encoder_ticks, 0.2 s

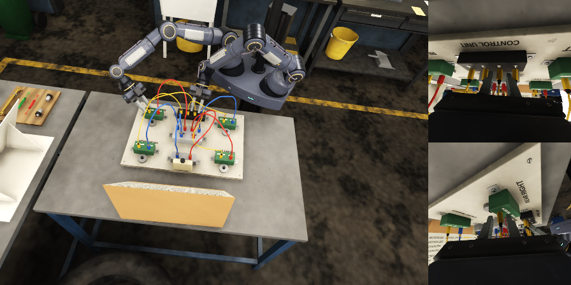R joints 34 63 12 42 12 88 -119, 586 -351 65, 0 71 -70, -100 0 1, 28. L joints -51 68 7 93 -84 60 133, 443 -144 57, 69 18 -71, -25 97 0, 28. Torso joints 581. Base. Camera 1251 318 1108, -53 -21 -82, -50 86 10
2430,2764,2179,2524,2183,3045,698,28,1463,2822,2128,3109,1094,2727,3562,28,581,0,0,2048

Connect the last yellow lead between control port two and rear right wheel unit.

2436,2749,2181,2507,2185,3075,706,28,1447,2789,2150,3120,1132,2750,3539,28,581,0,0,2048
